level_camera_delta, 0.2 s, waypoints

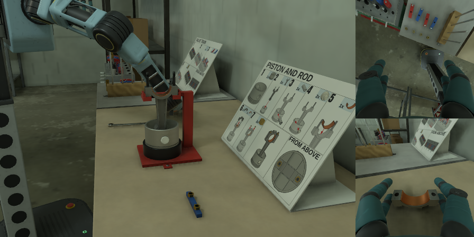R -20 370 1264, 4 34 94, 100 0 -4, 83, tips 19 -52 133, 19 47 134, -19 55 132, -19 -54 132. L -487 -6 1720, 0 100 0, 55 0 -84, 112, tips 19 66 131, 19 -66 131, -19 -66 131, -19 66 131. Base. Camera 416, 0 33 95, 100 0 0

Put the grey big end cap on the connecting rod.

R501506500499500501518t500493498i500512497m500507498r500492498 L501500500500500500500 B500500500
